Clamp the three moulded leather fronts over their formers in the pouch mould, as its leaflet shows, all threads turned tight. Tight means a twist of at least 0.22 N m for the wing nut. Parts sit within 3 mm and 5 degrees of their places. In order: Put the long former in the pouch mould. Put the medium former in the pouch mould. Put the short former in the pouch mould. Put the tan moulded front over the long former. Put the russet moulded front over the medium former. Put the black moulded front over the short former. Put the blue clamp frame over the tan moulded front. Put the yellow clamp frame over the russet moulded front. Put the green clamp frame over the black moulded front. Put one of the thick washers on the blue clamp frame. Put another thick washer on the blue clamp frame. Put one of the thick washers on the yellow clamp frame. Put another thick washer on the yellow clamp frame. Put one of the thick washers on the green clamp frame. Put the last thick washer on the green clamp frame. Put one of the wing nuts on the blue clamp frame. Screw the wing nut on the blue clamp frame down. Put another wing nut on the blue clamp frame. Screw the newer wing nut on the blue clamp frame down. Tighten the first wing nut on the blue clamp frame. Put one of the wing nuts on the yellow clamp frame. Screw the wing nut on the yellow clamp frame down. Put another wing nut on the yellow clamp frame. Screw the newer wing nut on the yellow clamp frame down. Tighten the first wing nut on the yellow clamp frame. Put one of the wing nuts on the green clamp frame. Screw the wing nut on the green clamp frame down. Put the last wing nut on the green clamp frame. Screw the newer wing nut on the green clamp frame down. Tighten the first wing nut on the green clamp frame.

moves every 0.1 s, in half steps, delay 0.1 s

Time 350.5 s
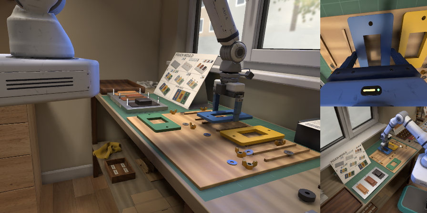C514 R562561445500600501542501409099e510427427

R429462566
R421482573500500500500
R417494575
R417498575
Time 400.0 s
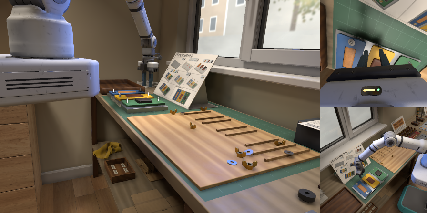C514 R488552548499600501577501436032e460433483

R561500401498508499500
R561498401498508499500
R563500402500508500500
R562500404500508500500
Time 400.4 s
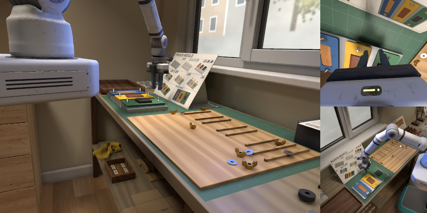C514 R499552530500600500574501432032e469424474

R560500402500508500500
R561500401498508499500
R561498401497508500500
R561500401497508500500
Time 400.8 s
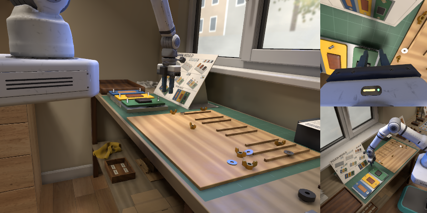C514 R514552507500600501569501428032e478419464

R561500401500508500500
R562500404500506500500
R560498402498506499500
R561500401498508499500
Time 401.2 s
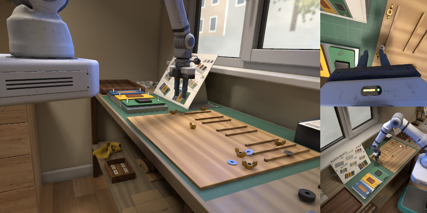C514 R525552488499600501565501424032e488416452

R561500401500508500500
R563500402500508500500
R560498402498508499500
R560498402498508499500
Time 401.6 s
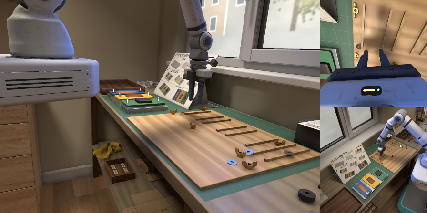C514 R538552468499600501561501421032e496415440

R561498401498508499500
R561500401500508500500
R561500401500508500500
R561500401498508499500
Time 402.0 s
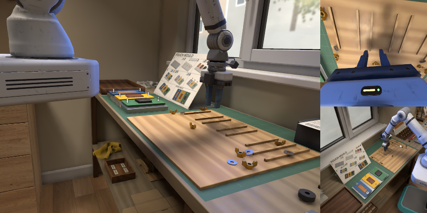C514 R552552444499600501556501417032e503416427

R561500401498508499500
R560500402500508500500
R560500402500508500500
R561500401498508499500
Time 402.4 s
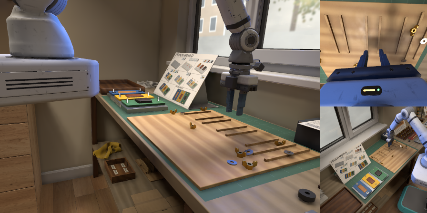C514 R565552424499600501551501414032e509419413

R563498402498508499500
R560500402500506500500
R560502402500508500500
R558506406498508499500
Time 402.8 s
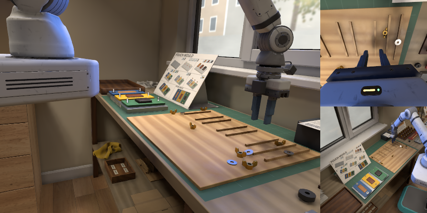C514 R578552403499600501547501411032e514426401

R547514423498506499500
R533522444
R518516471
R507506491
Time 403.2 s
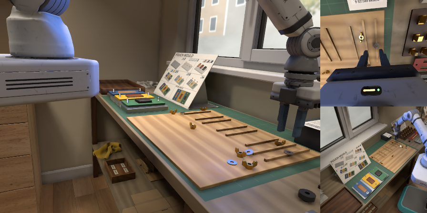C514 R588555386499600501543501410032e518435391

hold
hold
R499500502500502500500
R499502502
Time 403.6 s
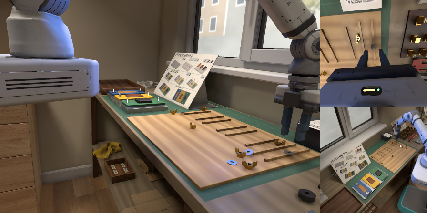C514 R589556385500600500543501410032e519436391

R500516500
R501532498
R500540497
R498540499
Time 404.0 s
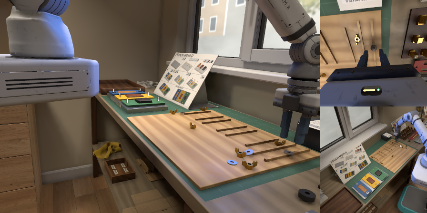C514 R589559385499600500542501409032e520438391

R498534499
R500528500
R500516500
hold
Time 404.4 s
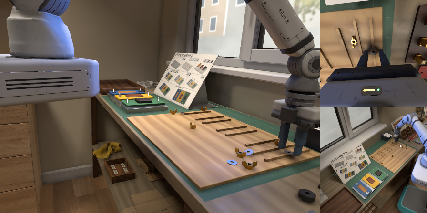C514 R588566385499600500542501409032e521444390

hold
R500500500500500500467
R500500500
hold
hold
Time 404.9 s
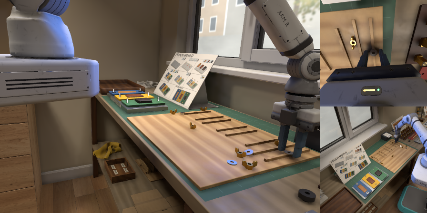C514 R588567385500600500542501409032e521444390

hold
hold
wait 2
R499466502
R494432505
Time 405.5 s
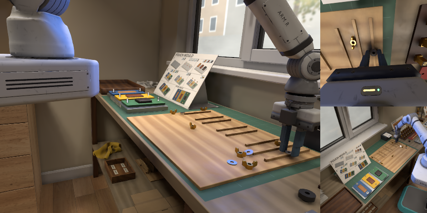C514 R588567385499600500542501409023e521444390

R477416523
R457424543
R438448563
R425472574
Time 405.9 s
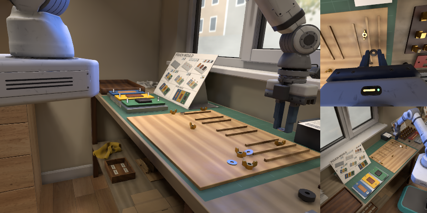C514 R582551391500600500542500409023e516430393

R420490580
R420496580
R420500580
R420500580
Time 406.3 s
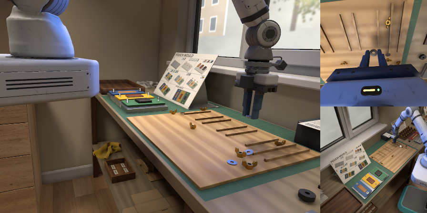C514 R566549408500600500542500409023e510418403

R420500580
R419500582
R419500582
R420500580
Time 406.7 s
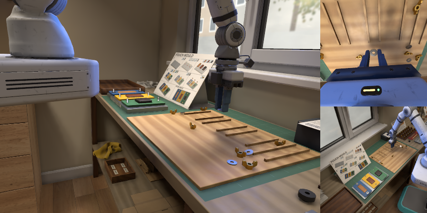C514 R549549425500600500542500409023e503411414

R420500580
R420500580
R420500580
R420498580
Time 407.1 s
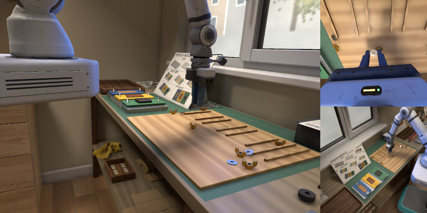C514 R535549440500600500542500409023e496407426

R419500582
R419500582
R420500580
R420498580
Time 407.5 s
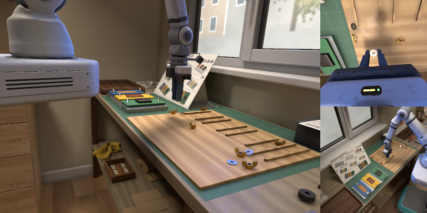C514 R516549459500600500542500409023e488404438

R420498580
R419500582
R419500582
R420500580
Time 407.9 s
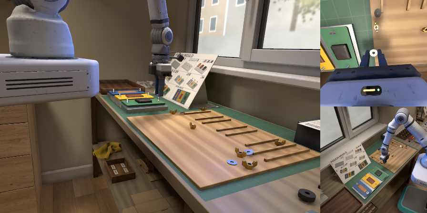C514 R499549476500600500542500409023e477404450

R419500579
R419500579
R419500582
R422498581
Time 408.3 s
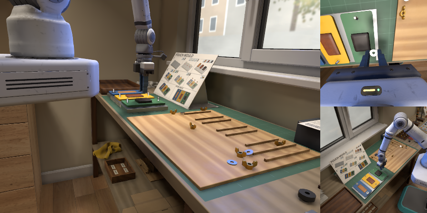C514 R482549493500600500542500409023e465404461

R420498580
R420500580
R420500580
R423500577
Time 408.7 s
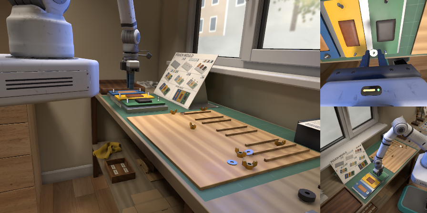C514 R466549510500600500542500409023e452407469

R434502565
R450504548
R475504526
hold
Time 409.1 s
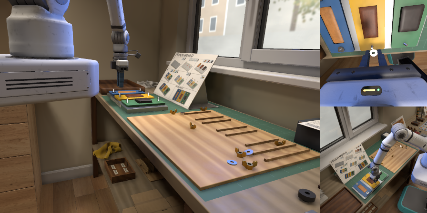C514 R454550523500600500542500409023e443411475

R500500500
R500498500
hold
hold
R500514500
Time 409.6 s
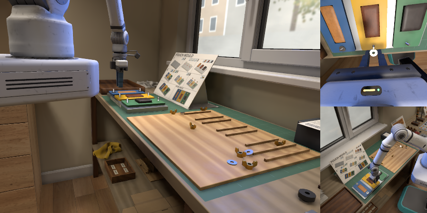C514 R453550523500600500542500409023e442411476

R500528500
R500536500
R502536501
R500528500
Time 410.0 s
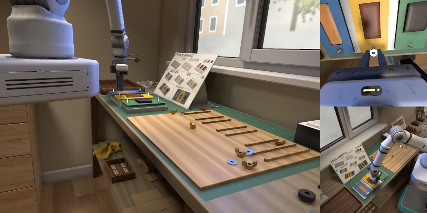C514 R453555523500600500542500409023e443415478

R500522500
R500516500
R500516500
R500516500
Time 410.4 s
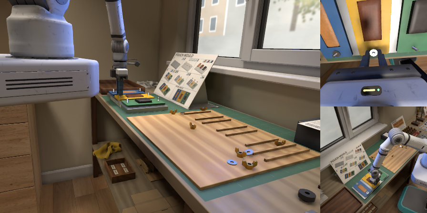C514 R453560523500600500542500409023e443419481

R500514500
R500508500
hold
hold
